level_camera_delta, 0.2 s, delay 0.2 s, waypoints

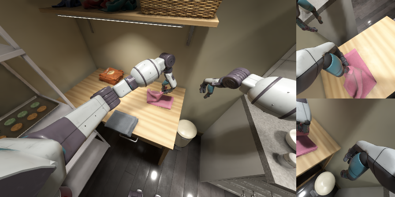R 419 524 522, -1 100 -1, 0 1 100, 37, tips 21 29 153, 30 87 155, 6 87 155. L 131 557 587, -37 92 14, -86 -39 33, 0, tips 22 -51 152, 28 -70 154, 6 -65 152. Base. Head 12 48. Camera 1507, 0 74 67, 100 0 0

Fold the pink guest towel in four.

R499501500498500500501t500500500i500499500m500499500 L528528489504501508500t503478490i501519492m500505497 B500500500
